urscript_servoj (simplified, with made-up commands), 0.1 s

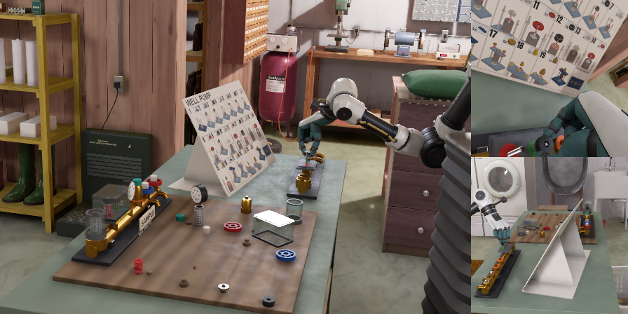R joints 10 19 108 -8 -94 48, 447 -396 989, 0 1 -100, 64 -77 -1, 6, tips 14 32 123, 16 61 125, 6 45 63, -10 42 56, -22 42 51. Torso joints 446. Base. Camera 731 1382 1482, -3 -96 -28, -100 2 4
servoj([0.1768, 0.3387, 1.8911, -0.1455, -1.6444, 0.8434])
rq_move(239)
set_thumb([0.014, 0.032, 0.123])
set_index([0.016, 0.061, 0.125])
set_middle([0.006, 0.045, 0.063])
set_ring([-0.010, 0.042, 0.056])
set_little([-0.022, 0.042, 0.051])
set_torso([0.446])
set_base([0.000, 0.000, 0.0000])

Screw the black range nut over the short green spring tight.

servoj([0.2720, 0.2268, 1.7705, -0.3769, -1.7603, 1.0338])
rq_move(255)
set_thumb([0.020, 0.068, 0.106])
set_index([0.023, 0.025, 0.105])
set_base([0.000, 0.000, 0.0004])
